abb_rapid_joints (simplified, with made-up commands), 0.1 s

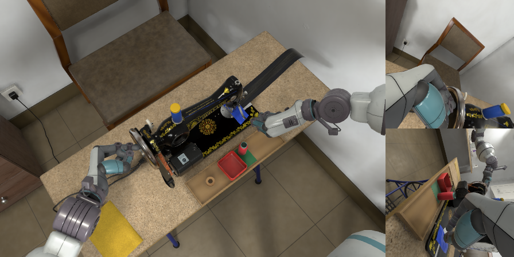R joints 63 97 -53 128 120 -15 -103, 589 -366 830, 70 0 -71, 2 100 3, 0, tips 21 46 153, 25 70 155, 9 55 92. L joints 89 56 -59 123 60 -41 107, 698 30 952, -1 -92 -38, -95 -11 30, 0, tips 30 -54 100, 28 -50 149, 8 -54 93. Torso joints 330. Base. Camera 324 61 1800, 35 -21 -91, -59 -81 -3
T_ROB_R: MoveAbsJ [63.1,97.3,-53.0,128.1,120.1,-14.9,-102.6], v10, fine, tool0;
T_ROB_R: g_MoveTo 0.0;
T_ROB_R: Set_thumb [21.5,46.0,153.0];
T_ROB_R: Set_index [24.6,69.8,155.4];
T_ROB_R: Set_middle [8.6,54.6,92.5];
T_ROB_L: MoveAbsJ [88.8,56.1,-59.4,123.4,60.2,-40.7,106.5], v10, fine, tool0;
T_ROB_L: g_MoveTo 0.0;
T_ROB_L: Set_thumb [29.6,-54.4,99.8];
T_ROB_L: Set_index [27.6,-50.3,149.4];
T_ROB_L: Set_middle [8.2,-54.4,93.1];
Set_torso [329.6];
Set_base [0.0,0.0,0.0];

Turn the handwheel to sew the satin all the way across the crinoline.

T_ROB_R: MoveAbsJ [63.3,97.2,-53.4,127.9,120.9,-14.9,-103.6], v20, fine, tool0;
T_ROB_R: g_MoveTo 0.3;
T_ROB_R: Set_thumb [21.4,45.9,153.0];
T_ROB_R: Set_index [24.6,69.9,155.4];
T_ROB_R: Set_middle [8.6,54.6,92.6];
T_ROB_L: MoveAbsJ [88.7,52.8,-61.6,116.8,61.1,-37.7,102.1], v300, fine, tool0;
T_ROB_L: Set_thumb [29.7,-54.6,99.4];
T_ROB_L: Set_index [26.8,-51.1,149.8];
T_ROB_L: Set_middle [8.1,-54.3,92.9];
Set_base [0.1,0.0,0.0];
